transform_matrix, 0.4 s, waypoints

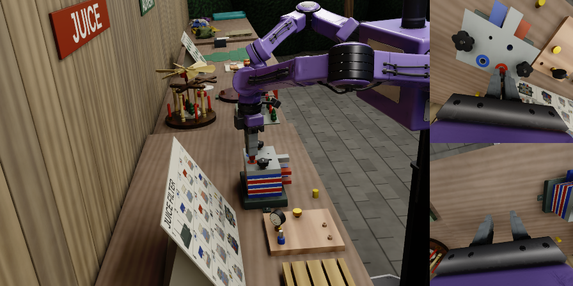R 425 -297 1032, 1 0 -100, 14 99 0, 38. L 523 -10 1011, 2 1 -100, -13 99 0, 11. Base. Camera 754 1128 1548, -10 -91 -40, -99 14 -8
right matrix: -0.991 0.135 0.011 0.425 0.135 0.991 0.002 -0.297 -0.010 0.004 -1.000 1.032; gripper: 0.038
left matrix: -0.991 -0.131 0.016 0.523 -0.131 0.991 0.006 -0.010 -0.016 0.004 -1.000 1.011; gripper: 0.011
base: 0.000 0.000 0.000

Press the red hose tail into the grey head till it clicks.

right matrix: -0.991 0.135 0.010 0.425 0.135 0.991 0.001 -0.297 -0.010 0.003 -1.000 1.032
left matrix: -0.991 -0.131 0.015 0.524 -0.131 0.991 0.005 -0.010 -0.016 0.003 -1.000 1.006; gripper: 0.000
